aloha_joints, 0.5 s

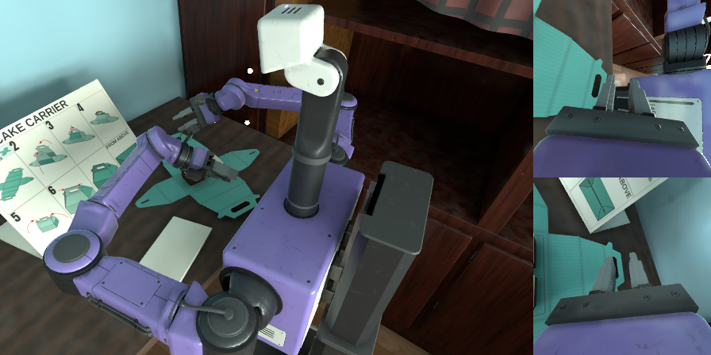R joints 106 86 81 119 74 45 -60, 569 -298 902, 75 38 -54, 65 -27 71, 27. L joints 93 10 93 89 125 87 -46, 298 -152 903, -73 -46 -50, -65 27 71, 27. Torso joints 555. Base. Camera -66 467 1525, 29 -70 -66, -90 -44 7
[1.622, 0.174, 1.618, 1.557, 2.179, 1.517, -0.808, 0.28, 1.855, 1.505, 1.411, 2.080, 1.296, 0.791, -1.039, 0.29, 0.555, 0.000, 0.000, 0.000]

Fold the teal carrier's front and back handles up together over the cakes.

[1.676, 0.343, 1.612, 1.945, 1.979, 1.140, -0.707, 0.28, 1.848, 1.276, 1.403, 1.681, 1.685, 1.126, -1.293, 0.29, 0.555, 0.000, 0.000, 0.000]
